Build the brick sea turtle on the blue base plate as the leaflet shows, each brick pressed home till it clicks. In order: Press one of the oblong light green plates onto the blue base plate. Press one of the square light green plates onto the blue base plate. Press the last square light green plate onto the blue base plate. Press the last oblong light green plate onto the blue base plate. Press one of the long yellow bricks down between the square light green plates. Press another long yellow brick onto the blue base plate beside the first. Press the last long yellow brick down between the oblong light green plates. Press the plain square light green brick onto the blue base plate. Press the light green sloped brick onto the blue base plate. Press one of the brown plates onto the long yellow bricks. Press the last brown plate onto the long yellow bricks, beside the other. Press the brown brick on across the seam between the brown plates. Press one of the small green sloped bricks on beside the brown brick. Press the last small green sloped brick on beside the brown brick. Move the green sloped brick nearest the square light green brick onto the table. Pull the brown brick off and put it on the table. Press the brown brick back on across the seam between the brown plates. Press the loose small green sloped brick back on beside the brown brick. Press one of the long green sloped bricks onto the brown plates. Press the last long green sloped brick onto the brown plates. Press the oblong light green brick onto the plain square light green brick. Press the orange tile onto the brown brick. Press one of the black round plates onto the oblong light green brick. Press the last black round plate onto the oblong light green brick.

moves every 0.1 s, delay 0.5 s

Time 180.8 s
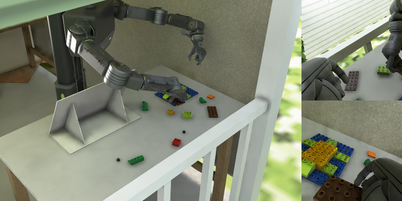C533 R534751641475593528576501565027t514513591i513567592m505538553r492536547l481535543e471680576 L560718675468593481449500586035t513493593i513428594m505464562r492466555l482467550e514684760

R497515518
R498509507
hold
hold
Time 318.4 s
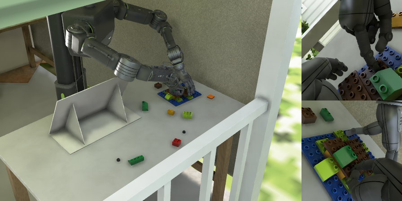C533 R534758650495600493557508582000t528565579i524592602m505534554r492532550l482531546e478679586 L547760674497600503438496579080t513522597i518400597m504399599r489399596l476403578e514690758

Li500505503m500505503r500505503l500505504
Lt500496502i500505503m500505503r500505503l500506504
L501501500500500501500i500504503m500505503r500504503l500507504
Ri501487504 Li500504503m500505503r500504503
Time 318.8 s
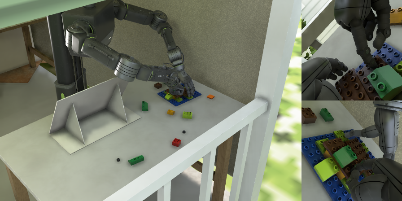C533 R534758650495600493557508582000t528565579i524592602m505534554r492532550l482531546e479679586 L547761674497600504438495579080t513522597i518400597m504399599r489399596l476403578e514690758

Lt500498501i500506503m500505502r500505502l500505503
Lt500495502i500502500m500505501r500506501l500505502
Li500503501m500501500r500507501l500502501
L500501502t500495501i500506502m500501500r500502501l500496498
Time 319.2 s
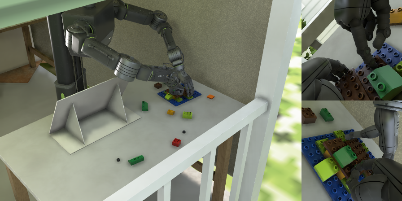C533 R534758650495600493557508582000t528565579i524592602m505534554r492532550l482531546e479679586 L547761674497600504438495579080t513517600i518406601m504405603r489405599l477412586e514690758

Lt500491502i500509503m500503500r500502501
Lt500488503i500510504m500504501r500503501
Lr500501500
Ri501487503 Li500509503m500504501
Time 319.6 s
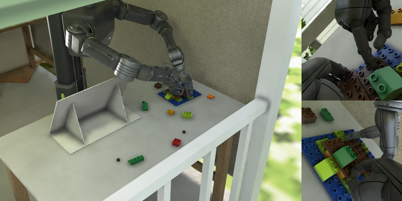C533 R534758650495600493557508582000t528565579i524592602m505534554r492532550l482531546e478679586 L547761673496600504438494579080t513515601i518407603m504410605r489410602l477421590e514690758

hold
hold
L500501501499500499500
L500500501498500498500
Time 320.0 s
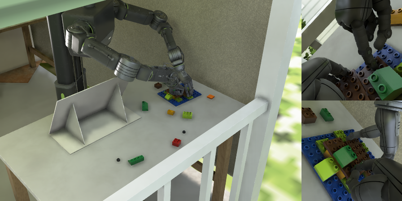C533 R534758650495600493557508582000t528565579i524593602m505534554r492532550l482531546e478679586 L547761673496600504438494579080t513514601i518408603m504409605r489410602l477417589e514690758

L500499501496500497500t499491502m500505501
Ri501487504 L500499502496500497500
L500498502496500497500
L500497501496500497500
L500496501
L501496501499500499500
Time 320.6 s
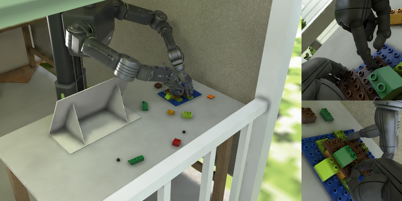C533 R534758650495600493557508582000t528565579i524592602m505534554r492532550l482531546e479679586 L547761674498600503438496579080t513513602i518408603m504409605r489409601l477417588e513691759

L501497501501499501500
L501497500
L501498500501500501500
Lr501503501
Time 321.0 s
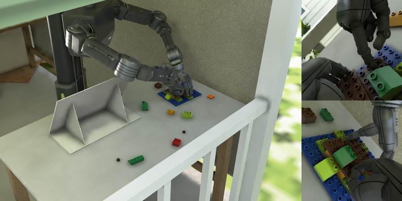C533 R534758650495600493557508582000t528565579i524592602m505534554r492532550l482531546e478679586 L547760674501600499438501579080t513513602i518408603m504409605r489408601l477417588e512692761

hold
hold
L499500504499500502500
L498500507497500503500t498492502m500506501r500504501
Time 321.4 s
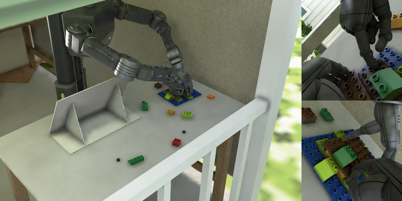C533 R534758650495600493557508582000t528565579i524592602m505534554r492532550l482531546e479679586 L547759674501600499438501578080t513513602i518408603m503409605r489408601l477417588e512691761

L496501510495500504500
L495502510495500504500
L496503507
L498503504
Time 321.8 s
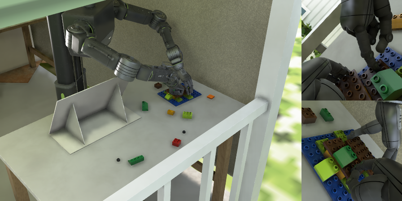C533 R534758650495600493557508582000t528565579i524592602m505534554r492532550l482531546e478679586 L547759674500600499438500579080t513513602i518408603m503409605r490408601l477417588e512690761

L499504502
Le501498500
L500503500
L500501499
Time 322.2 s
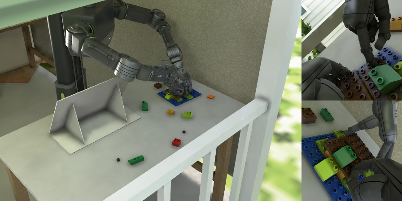C533 R534758650495600493557508582000t528565579i524592602m505534554r492532550l482531546e478679586 L545759677496600495438502579080t512514602i518409603m503409605r490409601l477417588e511690764

L499502499
hold
L499502501
hold
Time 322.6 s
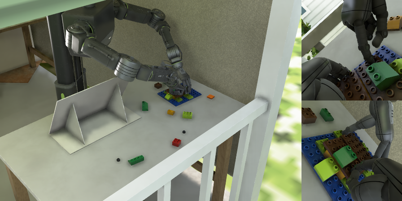C533 R534758650495600493557508582000t528565579i524592602m505534554r492532550l482531546e478679586 L544760677495600494438502579080t512514602i518409603m503409605r490409601l477417588e511690765

L500502501t500492502i499508503r500503501
L501502500
L501503500
L501503501
L500504501
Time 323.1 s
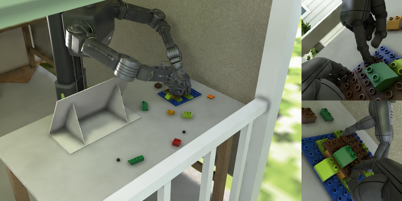C533 R534758650495600493557508582000t528565579i524592602m505534554r492532550l482531546e478679586 L544760677495600494438502579080t512513602i518408603m503409605r490409601l477417588e511690765

L500505501
hold
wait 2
Ri501486503 L501502501t500496501i500504501m501502500r500502501l500499500
L501501501t500499500i500499500m500500501r500500501l500499500
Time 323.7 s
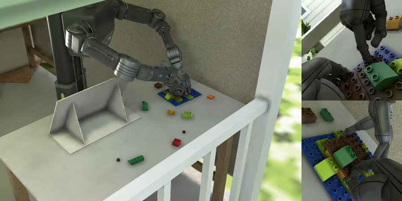C533 R534758650495600493557508582000t528565579i524592602m505534554r492532550l482531546e479679586 L544761677496600494438502579080t512514602i517408603m503409605r489409601l477417588e511690765

L501500501t500501499m500499499r500499499
Lt500502499i500498499m500499499r500498499l500499499
Ri501486504 L501497500t500503499i500498499m500498499r500498498l500498499
L500495500t500503498i500497498m500497498r500497498l500496498
L500490501502500499500t499504497i500495496m500493496r500494496l500493496
Ri500485504 L501488501505500498500t500503498i500496497m500495496r500495497l500490493
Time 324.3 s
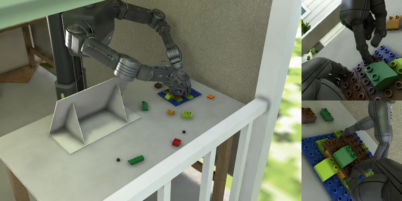C533 R534758650495600493557508582000t528565579i524592602m505534554r492532550l482531546e479679586 L544761677495600494438502579080t513514602i517407602m503408605r489408602l477416588e511690765

L501487501506500498500i500498498
L501489500506500498500
Ll499497498
Ri500485505 Ll499497498
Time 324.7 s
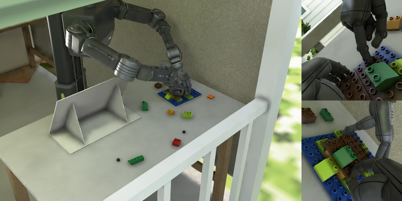C533 R534758650495600493557508582000t528565579i524592602m505534554r492532550l482531546e479679586 L544759677495600494438502579080t513518600i517404601m503406603r489405599l477414587e511690765

L500500500l499497498
Lt500496502i500501501m500503502r500502502l499506504
Ri501486504 Lt500491505i500507505m500508505r500507505l500509506
Lt500488506i500511506m500512505r500512505
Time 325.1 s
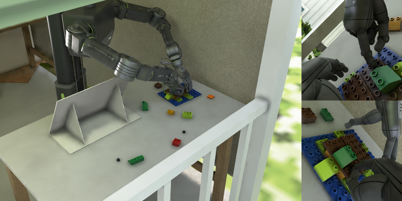C533 R534758650495600493557509582000t528565579i524592602m505534554r492532550l482531546e479679586 L544755677498600501438498579080t513520598i517402599m503401600r489401597l478408583e512687764

Lt500492503i500508504m500505501r500506503l500501501
Ri501487504 Lt500494502i500505502m500503501r500507501l500501501
Lt500499501m500503501l500499499
Ri500486504 Lt500499500i500503501m500502501l500502501
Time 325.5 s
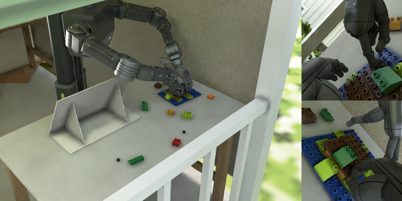C533 R534758650495600493557508582000t528565579i524592603m505534554r492532550l482531546e478679586 L544755677498600502438497579080t513518599i517402599m503403601r489402598l476409584e512687764

Ri501486503 Lt500499500m500503500
hold
Ri501487503 Lt500496501i500503501m500501500
Ri501487503 Lt500499500i500503500m500503500r500503500l500503501
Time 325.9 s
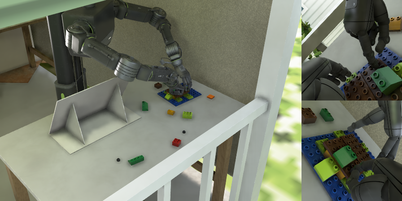C533 R534758650495600493557508582000t528565579i524592603m505534554r492532550l482531546e478679586 L544755677498600502438497579080t513508604i517411604m503410604r489412602l477413586e512687764

Lt500494500i500508500m500508500r500509500l500507503
Ri500486503 Lt500491500i500511500m500513500r500513500l500512503
Lt500491500i500511500m500513501r500513500l500513501
Lt500491499i500511500m500512500r500513500l500504500
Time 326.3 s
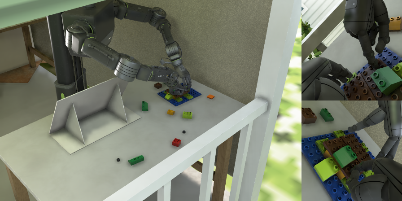C533 R534758650495600493557508582000t528565579i524592602m505534554r492532550l482531546e479679586 L544755677498600502438497579080t513507604i517414605m503414605r489414602l477417588e512687764

Lt500490500i500510500m500510500r500505500
Lt500489500i500504500m500505500r500505500l499501499
Lt500496500i500504500m500504500r500503500
Lt500497500
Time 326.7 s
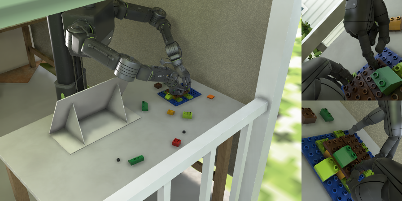C533 R534758650495600493557508582000t528565579i524592602m505534554r492532550l482531546e479679586 L544755677498600502438497579062t513499605i517424605m503424605r489425602l477428593e512687764

Ri500485503 Li500503500
Lt500493499i500505499m500502499
Ri500485504 L501503500t500499500i500501500m500501500
L501505500t500499500i500499500m500499500
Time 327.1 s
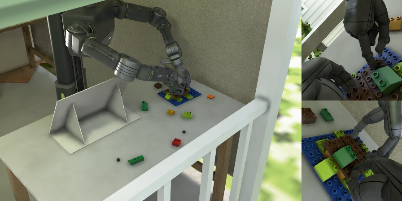C533 R534758650495600493557508582000t528565579i524592602m505534554r492532550l482531546e479679586 L544755677498600502438497579040t513488605i517434606m503435605r489434602l477432592e512687764

L500506500t500502500
Ri500484504 L500506501m500499500
L501506501
L501508501i501499500
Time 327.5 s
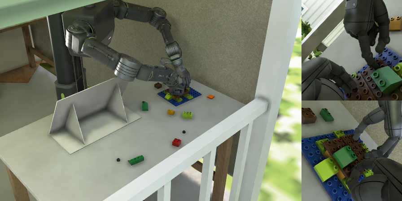C533 R534758651495600493557509582000t528565579i524592601m505534554r492532550l482531546e479679586 L544755677498600502438497579032t513483604i517439605m503437605r489436602l477434591e512687764

L501510501
Ri501484505 L500512501t500499500
L500514502m500499501
L500515502
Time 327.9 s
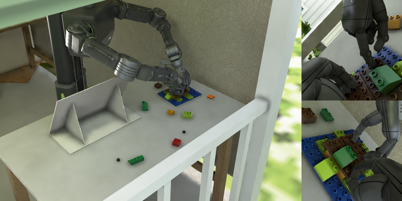C533 R534758651495600493557509582000t528565579i524592601m505534554r492532550l482531546e479679586 L544756677499600502438498579036t513485604i517437605m503436605r489436602l477434591e512688764

Ri502485504 L500516502i501497501m500498502
L500516502i500500501
Ri502485504 Lt501493500i500503500m500499502
R497516500 Lt501489499i499506499m500500501
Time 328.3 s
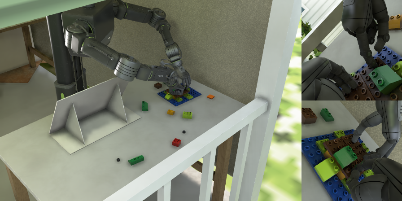C533 R534758651495600493557509582000t528565579i523592602m505534554r492532550l482531546e479679586 L544757677499600501438499579036t513486604i517438605m504437604r489436602l477434591e512689763

Lt501486498i499507498m500501501
Lt501487499i500505499
Ri503485504 Lt501488499
hold
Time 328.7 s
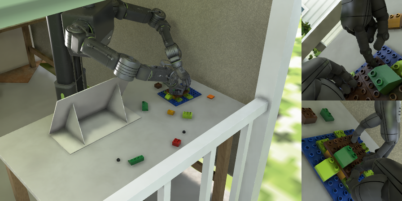C533 R533758650495600493557509582000t528565579i523593602m505534554r492532550l482531546e479679586 L545757677499600502438498579037t512487604i518436606m503438604r489436602l477434591e512689763

hold
L501516502501500502500t501490499i500503499m501500501
L501517502502500503500
Ri504485503 L501518502503500503500i500503500
L500518502503500503500t501488499i500504500m500500502
L500518503502500505500t501486499i500504500
L500518503501500506500m500500502
